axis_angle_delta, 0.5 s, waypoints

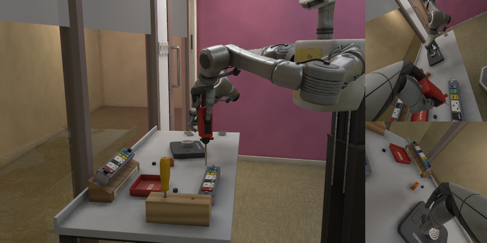R 537 -200 932, 2 -13 -99, 98 18 0, 8, tips 17 33 122, 19 68 124, 7 47 80, -11 43 71. L 589 154 1074, 0 0 -100, -18 98 0, 36, tips 14 -23 134, 26 -75 135, 8 -76 136, -11 -47 60. Base. Camera 879 1396 1325, -16 -96 -21, -99 17 -2

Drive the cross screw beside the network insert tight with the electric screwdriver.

right position: 0.0 -0.1 0.0; gripper: 0.8; thumb: 0.0 0.0 0.0; index: 0.0 0.0 0.0; middle: 0.0 0.0 0.0; ring: 0.0 0.0 0.0
left position: -2.2 -10.8 -1.5; rotation: -0.98 -0.17 -0.05 0.3; gripper: 2.1; thumb: -0.2 -2.8 -0.8; index: -0.2 1.2 -0.3; middle: -0.1 1.3 -0.5; ring: 0.0 0.1 0.0
base: 0.0 0.0 0.0
